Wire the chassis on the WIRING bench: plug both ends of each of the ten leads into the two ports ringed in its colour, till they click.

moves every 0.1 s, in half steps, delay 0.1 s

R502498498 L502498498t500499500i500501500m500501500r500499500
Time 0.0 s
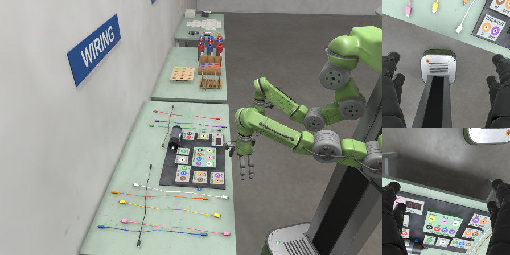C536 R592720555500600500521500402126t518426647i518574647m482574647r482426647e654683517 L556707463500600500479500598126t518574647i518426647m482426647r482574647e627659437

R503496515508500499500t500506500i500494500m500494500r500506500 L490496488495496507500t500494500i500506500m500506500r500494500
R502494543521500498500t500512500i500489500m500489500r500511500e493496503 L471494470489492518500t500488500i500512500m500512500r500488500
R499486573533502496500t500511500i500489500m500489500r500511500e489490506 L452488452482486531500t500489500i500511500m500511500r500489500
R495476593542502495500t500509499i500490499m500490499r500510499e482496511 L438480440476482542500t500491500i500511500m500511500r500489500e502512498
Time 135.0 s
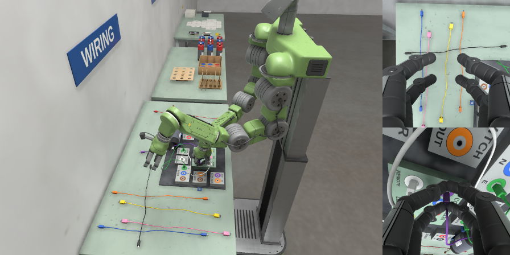C536 R514762527490595530404499471000t518497645i518506646m482508646r482492646e573685562 L458697458459591503509500600030t518523647i518477647m482477647r482523647e550676473

R505522507
R505522507
R506522509
R506524509
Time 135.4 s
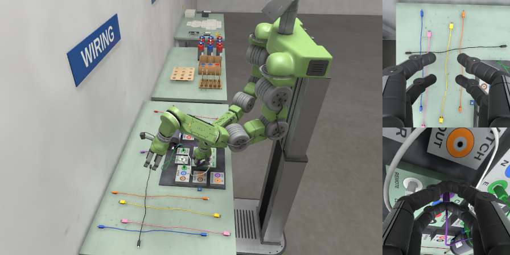C536 R514763527490595530404499471000t518497645i518506646m482508646r482492646e573685562 L458697458459591503509500600030t518523647i518477647m482477647r482523647e550676473

R506522509
R503514507
R501506504
R501504504
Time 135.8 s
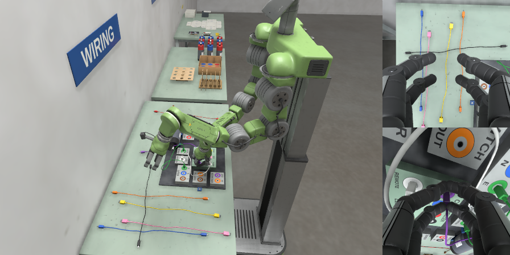C536 R514763527489595530404499470000t518497645i518506646m482508646r482492646e573685562 L458697458459591503509500600030t518523647i518477647m482477647r482523647e550676473

hold
hold
hold
hold
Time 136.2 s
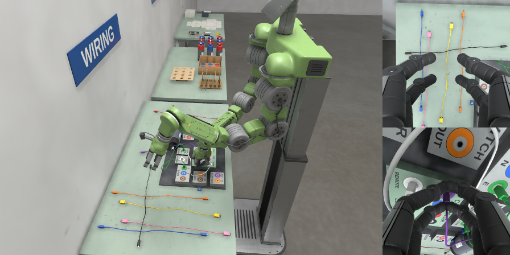C536 R514763527490595530404499471000t518497645i518506646m482508646r482492646e573685562 L458697458459591503509500600030t518523647i518477647m482477647r482523647e550676473

hold
hold
hold
hold
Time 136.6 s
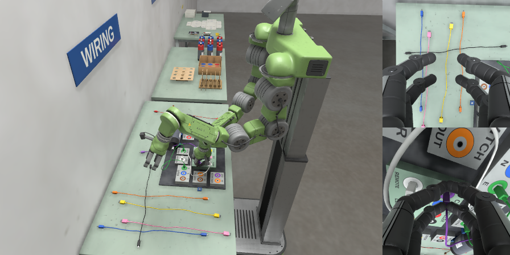C536 R514763527490595529404499471000t518497645i518506646m482508646r482492646e573685562 L458697458459591503509500600030t518523647i518477647m482477647r482523647e550676473

R502502502t500532476i500454459m500453459r500547459
R502498500t500515490i500473482m500472481r500528481
Rt500495500i500500498m500498497r500502497
R502496500t500489501i500509500m500507500r500493500
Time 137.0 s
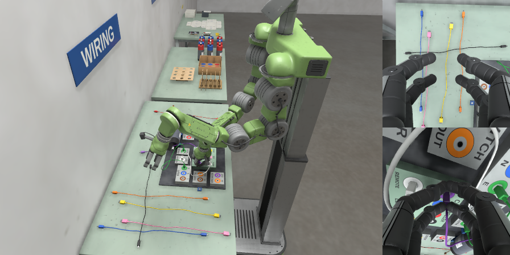C536 R514763527490595530404500471000t518497645i518506646m482508646r482492646e573685562 L458697458459591503509500600030t518523647i518477647m482477647r482523647e550676473

R502494500i500509501m500508500r500492500
R502490500t500494501m500507501r500493501
R504482503m500503501r500497501
R502468502r500500501
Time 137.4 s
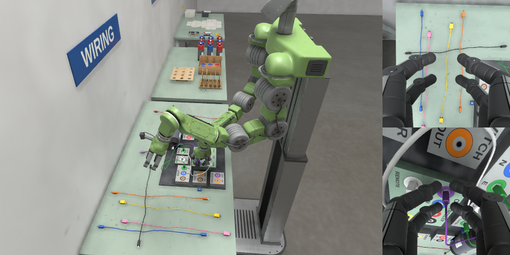C536 R514762527490595529404499471011t518486646i518513646m482514646r482485646e573685562 L458697458459591503509500600030t518523647i518477647m482477647r482523647e550676473

R502454502m500499500r500501500
R502446502
R502450502496504499500
R500460502491508496500t500497500i500504500m500503500r500497500
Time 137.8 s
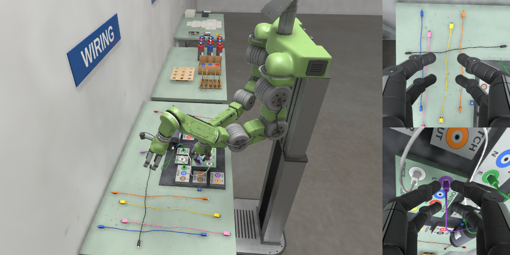C536 R514753527490595529404499470012t518486646i518514646m482515647r482485647e574682563 L458697458459591503509500600030t518523647i518477647m482477647r482523647e550676473

R499464504481512492500t500496500
R497462506471516491500
R497470506465520493500e511506528 Le498498500
R499484506465520493500
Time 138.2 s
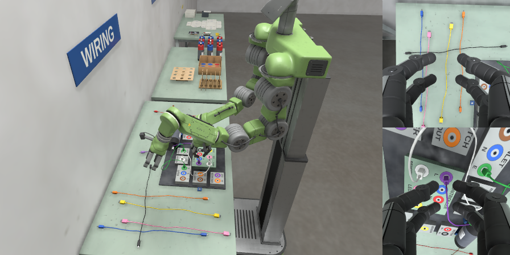C536 R514745527496599516402500479019t518482646i518517646m482517647r482482647e575678567 L458697458459591503509500600030t518523647i518477647m482477647r482523647e550676473

R501494506474514495500
R499496504484510497500
hold
hold
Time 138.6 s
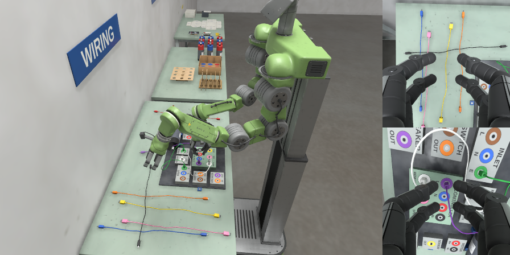C536 R513743527500600497400500490020t518482646i518518646m482518647r482482647e578680572 L458697458459591503509500600030t518523647i518477647m482477647r482523647e550676473

R502500500500500502500
hold
hold
hold
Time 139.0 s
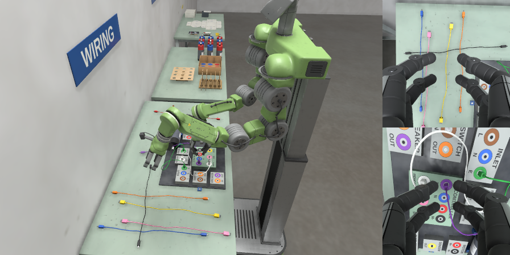C536 R513743527500600496400500491020t518482646i518518646m482518647r482482647e578680572 L458697458459591503509500600030t518523647i518477647m482477647r482523647e550676473

B501502500
B506509500
B513521500
B520533500
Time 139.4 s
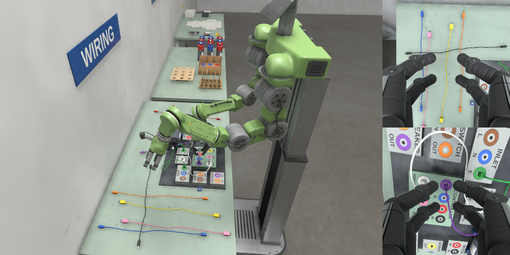C536 R513743527500600495400499491020t518482646i518518646m482518647r482482647e577680571 L458697458459591503509501600030t518523647i518477647m482477647r482523647e549676472

R494502489 B525543500
B529549500
B531553500
B531552500
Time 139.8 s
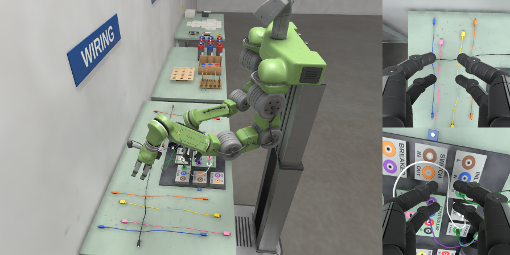C536 R501743510500600496400499491020t518482646i518518646m482518647r482482647e566680554 L446697441459591503509501600030t518523647i518477647m482477647r482523647e537676456

B528548500
B524541500
B518531500
B512519500
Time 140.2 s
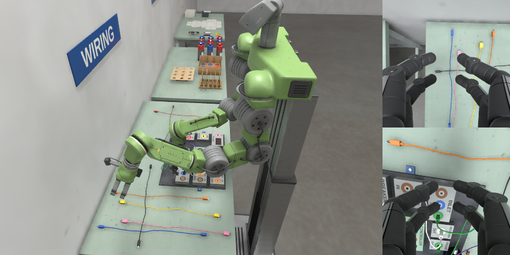C536 R486743489500600496400500491020t518482646i518518646m482518647r482482647e552680535 L431698421460591504509500600030t518523647i518477647m482477647r482523647e523676437

hold
hold
hold
hold
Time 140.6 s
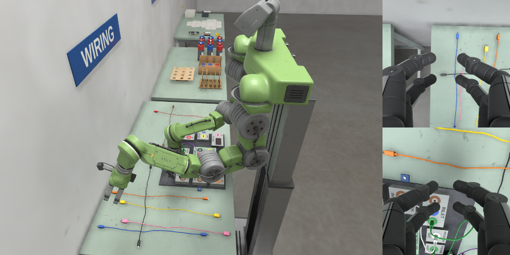C536 R483743485500600496400500491020t518482646i518518646m482518647r482482647e549680531 L428698417459591503509500600030t518523647i518477647m482477647r482523647e520676432

hold
hold
hold
hold
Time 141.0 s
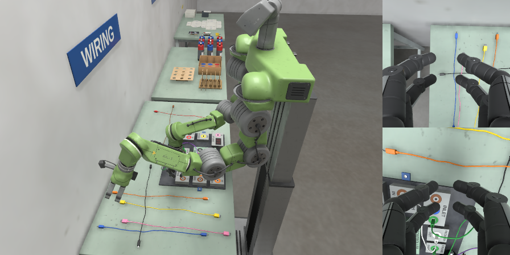C536 R484743486500600496400500491020t518482646i518518646m482518647r482482647e548680531 L428697417459591503509501600030t518523647i518477647m482477647r482523647e520676432

hold
hold
hold
hold
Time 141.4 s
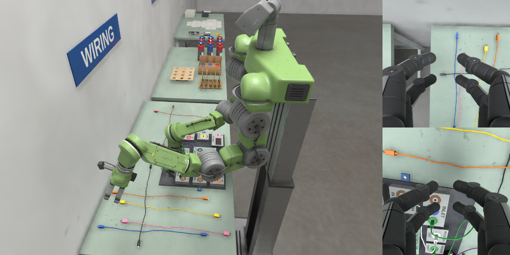C536 R483743486500600496400500491020t518482646i518518646m482518647r482482647e548680530 L428697417459591503509500600030t518523647i518477647m482477647r482523647e520676432

R465492500492510499500t500498500i500503500m500503500r500497500
R431484501484522499500t500495500i500505500m500505500r500495500
R402482514475534502500
R391488531471542503500
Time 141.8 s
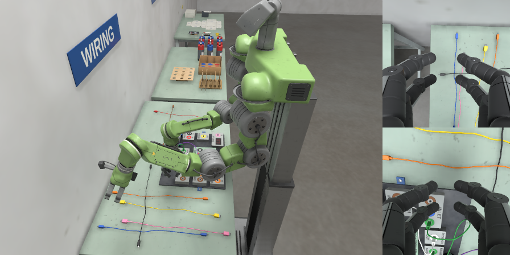C536 R476741486500599490400500498025t518480646i518520646m482520647r482480647e544680529 L428697417459591503509500600030t518523647i518477647m482477647r482523647e520676432

R392494547466544506500
R401502561466546510500
R413510573467548512500
R422516579469548515500
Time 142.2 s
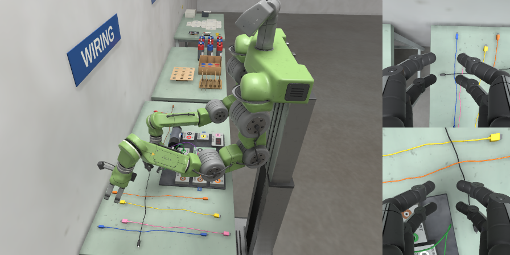C536 R453740494491594469405501530030t518477646i518523646m482523647r482477647e534680532 L428698417459591503509500600030t518523647i518477647m482477647r482523647e520676432

R429522587470548519500
R438526594474548522500
R449532600473548524500
R458534604475548526500
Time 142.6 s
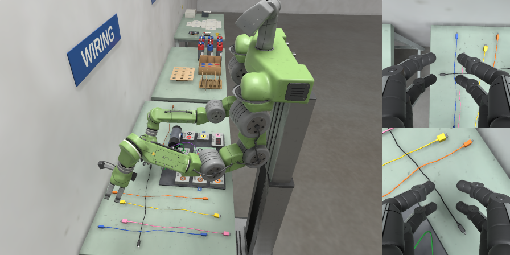C536 R436744511467584456420501561030t518477646i518523646m482523647r482477647e534685539 L428697417459591503509500600030t518523647i518477647m482477647r482523647e520676432

R468538610478548529500
R477540614480548529500
R491544616484548530500
R503546618486548530500
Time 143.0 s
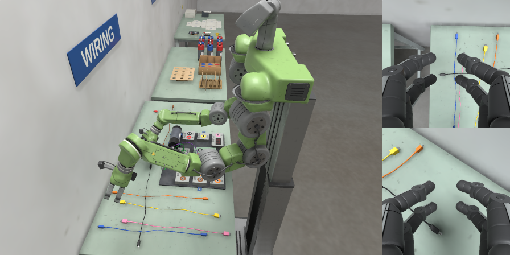C536 R427751534438567459445501584030t518477646i518523646m482523647r482477647e540692544 L428697417459591503509500600030t518523647i518477647m482477647r482523647e520676432

R519546617488546530500
R530542611493542529500
R530532581496530520500
R522518547500518512500
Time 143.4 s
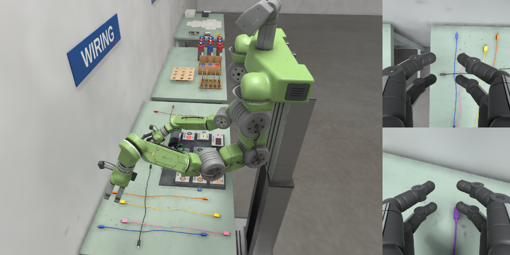C536 R429760560416549477474501597030t518477646i518523646m482523647r482477647e547700545 L428697417459591503509500600030t518523647i518477647m482477647r482523647e520676432

R512508521501508506500
hold
hold
hold
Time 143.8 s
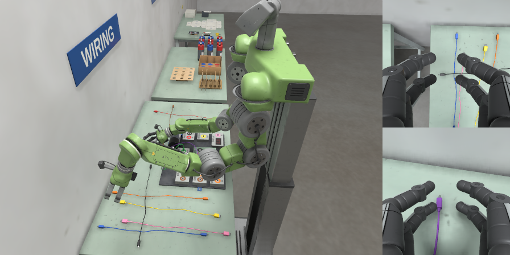C536 R432763566411544484482500598030t518477646i518523646m482523647r482477647e549703545 L428697417459591503509501600030t518523647i518477647m482477647r482523647e520676432

hold
hold
R502498498
R500498498
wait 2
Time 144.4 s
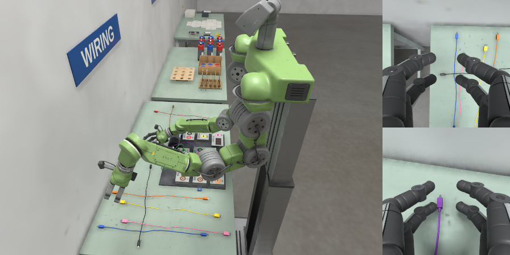C536 R432763566412544484482500598030t518477646i518523646m482523647r482477647e550703545 L428697417459591503509501600030t518523647i518477647m482477647r482523647e520676432

hold
R499516486t500504500i500495500m500495500r500505500
R495532475
R494536479t500504500i500495500m500495500r500505500
